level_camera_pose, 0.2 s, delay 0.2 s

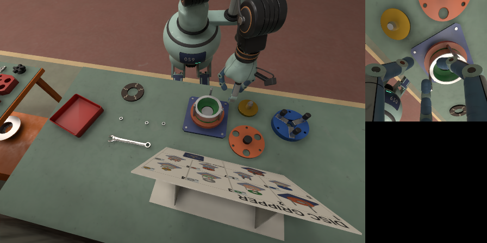R 159 467 368, -1 100 0, -95 -1 -30, 42, tips 0 -31 147, 24 14 147, -25 14 147. Base. Camera 614, -2 88 48, 100 2 0
R540617342499600500405499470042t500500500i500500500m500500500 B500500500

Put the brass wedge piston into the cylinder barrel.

R553618344500600500405500470014t500510497i491495496m509495496
